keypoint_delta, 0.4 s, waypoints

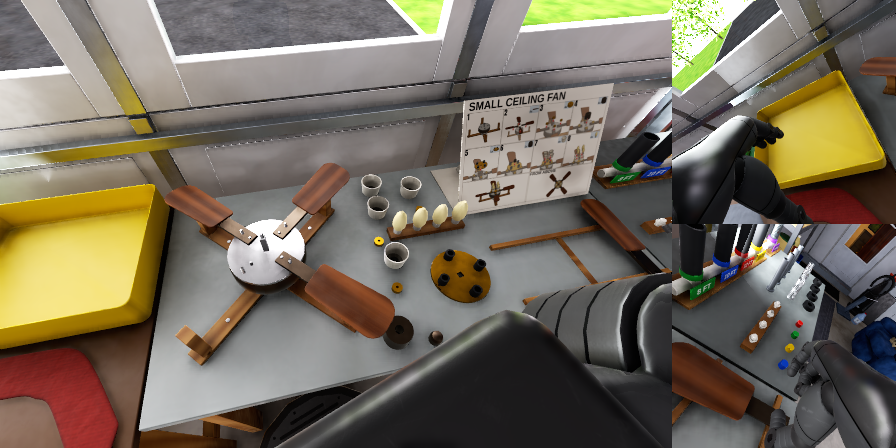R 753 518 389, -2 100 8, 98 1 21, 28, tips 16 17 107, 16 76 108, 6 43 74, -10 40 66, -22 39 59. L -523 323 161, 0 100 0, 47 0 -88, 96, tips 15 12 123, 21 -106 124, 4 -106 125, -13 -107 122, -28 -104 102. Base. Head -28 52. Camera 649, 0 79 61, 100 0 0

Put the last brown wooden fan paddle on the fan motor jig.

R503626502506500502497499500t500500500i500500500m500500500r500500500l500500500 L500500500500499500500500500 B500500500 E501500
